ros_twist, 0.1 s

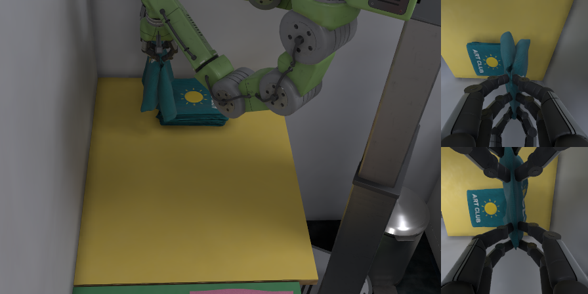R 597 -121 284, -3 6 -100, 88 47 0, 2, tips 16 -6 147, 18 11 147, -18 11 146, -18 -7 146. L 544 -22 289, 16 -30 -94, 88 47 0, 1, tips 19 1 146, 18 -16 146, -18 -8 148, -18 8 147. Base. Camera -104 1206 1293, 24 -67 -70, -92 -40 6

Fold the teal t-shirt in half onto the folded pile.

right_twist: {linear: {x: 0.041, y: -0.013, z: 0.001}, angular: {x: 0.00, y: 0.00, z: 0.00}}
right_gripper: {position: 0.000}
right_thumb: {thumb_x: 0.000, thumb_y: 0.000, thumb_z: 0.000}
right_index: {index_x: 0.000, index_y: 0.000, index_z: 0.000}
right_middle: {middle_x: 0.000, middle_y: 0.000, middle_z: 0.000}
right_ring: {ring_x: 0.000, ring_y: 0.000, ring_z: 0.000}
left_twist: {linear: {x: 0.043, y: -0.016, z: 0.002}, angular: {x: -0.07, y: -0.09, z: 0.02}}
left_gripper: {position: 0.000}
left_thumb: {thumb_x: 0.000, thumb_y: 0.000, thumb_z: 0.000}
left_index: {index_x: 0.000, index_y: 0.000, index_z: 0.000}
left_middle: {middle_x: 0.000, middle_y: 0.000, middle_z: 0.000}
left_ring: {ring_x: 0.000, ring_y: 0.000, ring_z: 0.000}
cmd_vel: {linear: {x: 0.000, y: 0.000}, angular: {z: 0.00}}
